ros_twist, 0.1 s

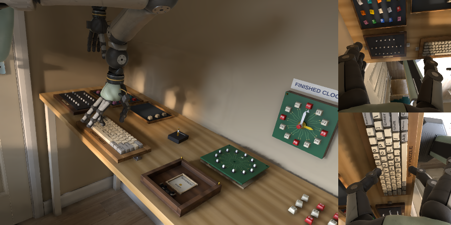R 419 -26 902, -3 0 -100, -99 -16 3, 58, tips 0 -38 145, 23 102 130, 0 38 146, -23 102 130. L 477 322 1082, 0 0 -100, 0 -100 0, 126, tips 0 76 145, 23 -74 147, 0 -74 147, -23 -74 147. Base. Camera 103 -835 1317, 53 76 -39, 84 -53 12

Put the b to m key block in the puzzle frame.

right_twist: {linear: {x: 0.026, y: -0.067, z: 0.166}, angular: {x: -0.02, y: -0.06, z: 0.00}}
right_gripper: {position: 0.065}
right_thumb: {thumb_x: 0.000, thumb_y: 0.000, thumb_z: 0.000}
right_index: {index_x: 0.000, index_y: 0.000, index_z: 0.000}
right_middle: {middle_x: 0.000, middle_y: 0.000, middle_z: 0.000}
right_ring: {ring_x: 0.000, ring_y: 0.000, ring_z: 0.000}
left_twist: {linear: {x: 0.000, y: 0.000, z: 0.000}, angular: {x: 0.00, y: 0.00, z: 0.00}}
left_gripper: {position: 0.126}
left_thumb: {thumb_x: 0.000, thumb_y: 0.000, thumb_z: 0.000}
left_index: {index_x: 0.000, index_y: 0.000, index_z: 0.000}
left_middle: {middle_x: 0.000, middle_y: 0.000, middle_z: 0.000}
left_ring: {ring_x: 0.000, ring_y: 0.000, ring_z: 0.000}
cmd_vel: {linear: {x: 0.000, y: 0.000}, angular: {z: 0.00}}
